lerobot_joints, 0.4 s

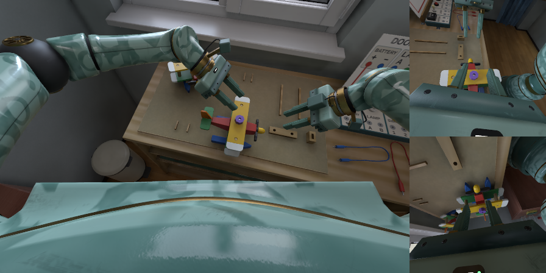R joints 8 65 -17 122 109 -80 -23, 360 -260 976, 13 55 -83, -97 23 0, 36. L joints 79 16 -95 80 -66 61 -92, 405 -95 1017, -37 -73 -57, -89 46 0, 44. Torso joints 404. Base. Camera 104 0 1418, 41 0 -91, 0 -100 0
{"right_j1.pos": 7.9, "right_j2.pos": 64.9, "right_j3.pos": -16.7, "right_j4.pos": 121.7, "right_j5.pos": 108.8, "right_j6.pos": -80.1, "right_j7.pos": -22.9, "right_grip.pos": 33, "left_j1.pos": 78.5, "left_j2.pos": 16.5, "left_j3.pos": -94.7, "left_j4.pos": 80.4, "left_j5.pos": -65.6, "left_j6.pos": 60.7, "left_j7.pos": -92.4, "left_grip.pos": 40, "t1.pos": 404.2, "forward.pos": 0.0, "left.pos": 0.0, "turn_left.pos": 0.0}

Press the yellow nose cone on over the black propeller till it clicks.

{"done": true}
